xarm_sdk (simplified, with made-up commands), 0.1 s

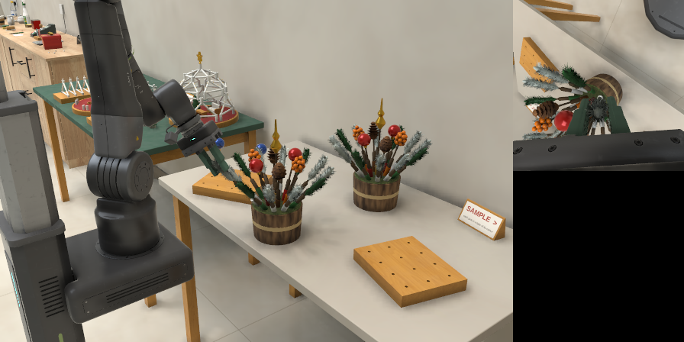R 327 2 231, 36 -39 -85, -44 74 -52, 25. Base. Camera -312 -1103 756, 52 76 -39, 82 -57 -3
arm.set_servo_cartesian([326.9, 1.9, 230.5, -148.6, 5.5, -145.9])
arm.set_gripper_position(190)
base.move(0.0, 0.0, 0.0)

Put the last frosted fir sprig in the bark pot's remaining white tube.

arm.set_servo_cartesian([331.7, -0.2, 223.6, -148.7, 5.5, -146.0])
arm.set_gripper_position(178)
base.move(-0.1, 0.1, 0.0)
